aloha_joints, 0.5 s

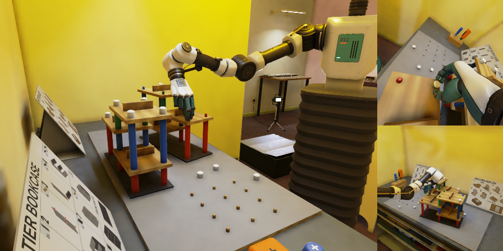R joints 55 36 49 58 -99 -69, 548 -461 203, -3 3 -100, 58 82 1, 26, tips 16 26 124, 24 68 126, 7 65 125, -10 42 57, -22 41 51. Torso joints 447. Base. Camera 1311 93 450, -78 -55 -30, -58 81 1
[0.954, 0.629, 0.853, 1.018, -1.727, -1.205, 0.27, 0.016, 0.026, 0.124, 0.024, 0.068, 0.126, 0.007, 0.065, 0.125, -0.010, 0.042, 0.057, -0.022, 0.041, 0.051, 0.447, 0.000, 0.000, 0.000]

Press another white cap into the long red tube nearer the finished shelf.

[0.888, 0.655, 0.997, 1.064, -1.736, -1.141, 0.15, 0.015, 0.033, 0.125, 0.024, 0.060, 0.126, 0.006, 0.061, 0.126, -0.010, 0.040, 0.066, -0.021, 0.039, 0.059, 0.447, 0.000, 0.000, 0.000]
